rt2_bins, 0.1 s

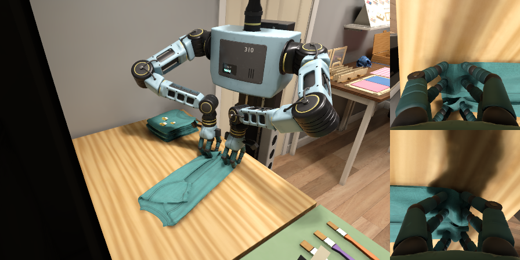R 225 -50 18, 0 6 -100, -100 -3 0, 24, tips 18 -21 131, 19 19 131, -19 19 131, -19 -20 131. L 222 63 17, 0 -6 -100, 100 3 0, 22, tips 18 19 131, 19 -19 131, -19 -21 131, -19 20 131. Base. Camera 976 472 651, -68 -54 -50, -63 78 0

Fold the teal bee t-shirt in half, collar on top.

0 128 128 128 128 128 128 221 128 129 128 128 127 128 128 127 128 128 130 128 128 128 128 128 128 128 224 128 127 128 128 129 128 128 129 128 128 127 128 128 128 128
